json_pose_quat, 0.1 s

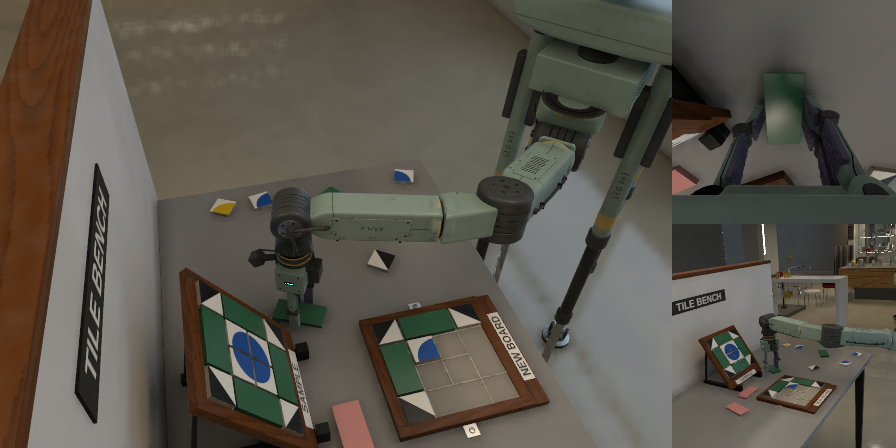R 829 -251 23, -1 0 -100, -91 -42 1, 47. Base. Camera 1327 211 885, -58 -44 -69, -60 80 0
{"arm": {"position": [0.829, -0.251, 0.023], "rotation": [0.002, 0.842, -0.540, -0.003], "gripper": 0.047}, "base": [0.000, 0.000, 0.000]}

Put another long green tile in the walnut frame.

{"arm": {"position": [0.828, -0.249, 0.038], "rotation": [0.000, 0.847, -0.532, 0.008], "gripper": 0.040}}
